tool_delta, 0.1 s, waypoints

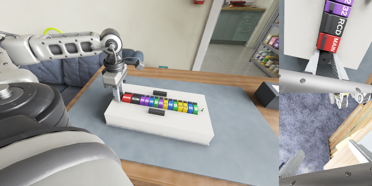R 430 112 -184, 0 100 0, -66 0 75, 110. L -82 326 375, 1 100 1, -22 1 -98, 30. Base. Head 49 40. Camera 412, 0 64 76, 100 0 0

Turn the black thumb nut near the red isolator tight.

R500499500500500500500 L505494500499500500499 B500500500 E500500
